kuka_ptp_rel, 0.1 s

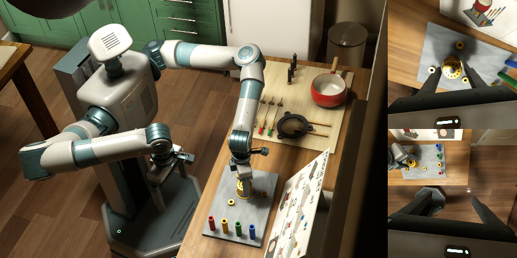R joints -24 133 42 105 130 -88 39, 501 -345 340, 0 0 -100, 0 -100 0, 128. L joints 103 6 -108 87 -77 74 116, 598 -61 58, 0 0 -100, 62 -79 1, 72. Torso joints 622. Base. Camera 1125 -1001 1588, -41 54 -74, 87 48 -13

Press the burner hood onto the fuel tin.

L: GRIP(83.2)
